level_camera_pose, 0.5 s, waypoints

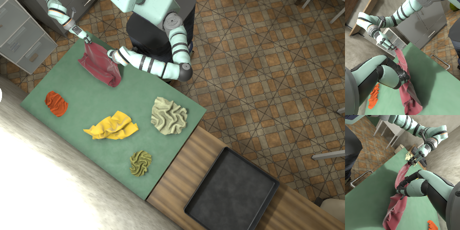R -481 1117 702, 6 100 -6, 77 -8 -63, 0, tips 16 42 104, 19 49 105, 4 30 101. L -321 1116 591, -8 100 4, 84 9 -54, 0, tips 8 -34 102, 17 -36 103, 4 -42 107. Base. Camera 1245, -1 97 25, 100 1 0
R380779426506600494577492437000t500500500i500500500m500500500 L420779398492600504584509446000t500500500i500500500m500500500 B500500500

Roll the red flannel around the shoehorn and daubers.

R384789432503600497577496437000t502530480i497478489m501496497 L424789404497600502584503446000t509474486i497519488m501515491
